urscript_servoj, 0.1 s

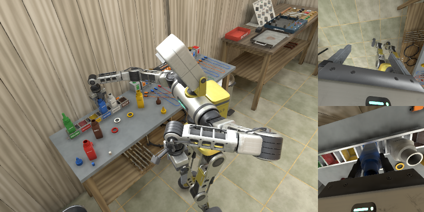R joints 76 57 -69 44 78 -90 55, 498 -552 123, 0 0 -100, -94 -35 0, 49. L joints 3 122 22 118 130 -94 35, 302 316 360, 0 0 -100, 0 -100 0, 110. Torso joints 477. Base. Camera 487 751 1095, -24 -72 -65, -92 39 -9
servoj([1.3211, 0.9941, -1.2102, 0.7702, 1.3654, -1.5788, 0.9685]) # right
rq_move(141) # right
servoj([0.0506, 2.1333, 0.3844, 2.0662, 2.2693, -1.6379, 0.6178]) # left
rq_move(0) # left
set_torso([0.477])
set_base([0.000, 0.000, 0.0000])

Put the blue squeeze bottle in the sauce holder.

servoj([1.2906, 0.9872, -1.2056, 0.7604, 1.3670, -1.5497, 0.9650]) # right
rq_move(154) # right
servoj([0.0518, 2.1324, 0.3838, 2.0668, 2.2689, -1.6384, 0.6180]) # left
set_base([0.000, 0.000, 0.0001])
